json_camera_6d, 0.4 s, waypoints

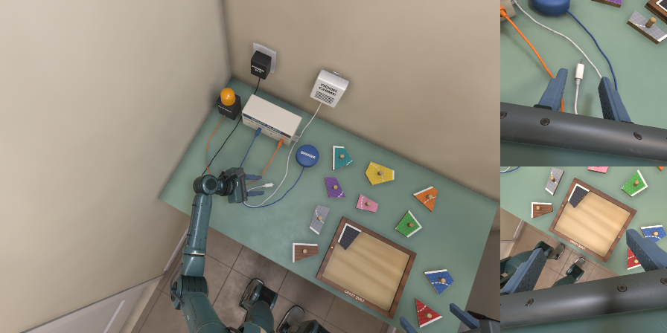R 403 337 644, -10 -19 98, 97 -22 6, 110. L 30 66 1003, 79 4 61, 13 96 -24, 44. Base. Camera 1044, -1 -24 -97
{"right": {"position": [0.403, 0.337, 0.644], "rotation": [-0.206, -0.956, -0.210, 0.973, -0.223, 0.059], "gripper": 0.110}, "left": {"position": [0.030, 0.066, 1.003], "rotation": [0.593, -0.271, -0.758, 0.133, 0.962, -0.239], "gripper": 0.044}, "base": [0.000, 0.000, 0.000]}

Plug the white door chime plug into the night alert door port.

{"right": {"position": [0.403, 0.337, 0.644], "rotation": [-0.206, -0.956, -0.210, 0.973, -0.223, 0.059], "gripper": 0.110}, "left": {"position": [0.044, 0.066, 1.018], "rotation": [0.594, -0.272, -0.757, 0.135, 0.961, -0.240], "gripper": 0.023}, "base": [0.000, 0.000, 0.000]}
